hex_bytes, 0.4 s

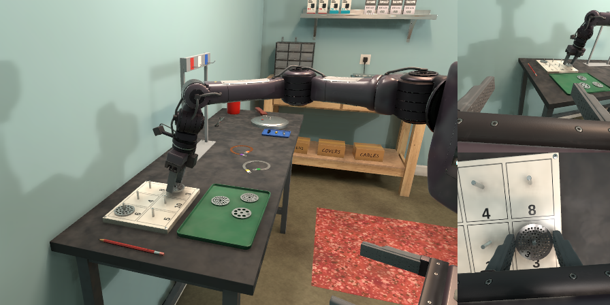R -155 452 903, -25 97 6, 26 0 96, 53. L 170 303 345, -80 7 59, 59 -6 80, 110. Camera 495, 1 36 93, 100 -2 0

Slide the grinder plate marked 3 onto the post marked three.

7D8809896800800800648800800800800800800000
